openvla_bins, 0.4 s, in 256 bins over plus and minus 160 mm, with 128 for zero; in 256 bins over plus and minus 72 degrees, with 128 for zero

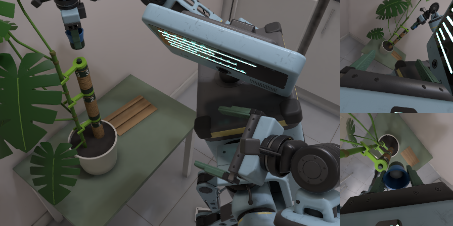R -299 -237 988, -2 64 76, -32 -73 61, 55. L 87 49 612, -67 -15 72, 42 -88 21, 110. Base. Camera 1226, 2 -64 -77

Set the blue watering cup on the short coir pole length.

131 140 119 128 128 128 115 128 128 128 128 128 128 255 128 128 128
